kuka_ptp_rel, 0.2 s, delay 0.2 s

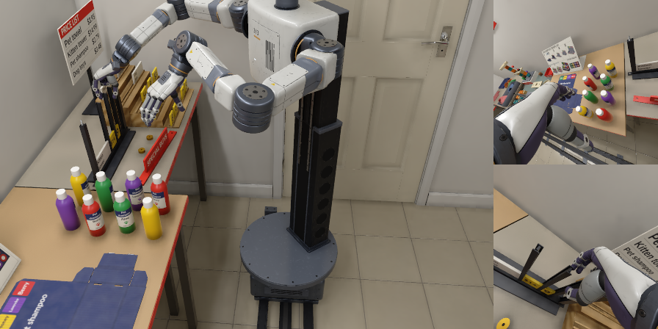R joints 75 74 -88 104 43 -67 78, 558 -461 1010, 4 -3 -100, 81 -58 5, 36, tips 15 21 124, 24 72 125, 7 72 125, -9 41 64, -21 39 59. L joints 90 24 -81 116 57 -98 86, 502 13 1148, 0 0 -100, -100 0 0, 96, tips 15 12 123, 21 -106 124, 4 -106 125, -13 -107 122, -28 -104 102. Torso joints 791. Base. Camera 884 1160 1855, -40 -69 -61, -86 52 -2

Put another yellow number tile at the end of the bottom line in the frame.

R: PTP_REL {A1 2.32, A2 2.28, A3 2.28, A4 2.67, A5 2.92, A6 -3.26, A7 -2.76}
R: GRIP(35.4)
L: PTP_REL {A1 0.02, A2 0.01, A3 0.02, A4 0.10, A5 0.02, A6 -0.06, A7 0.07}
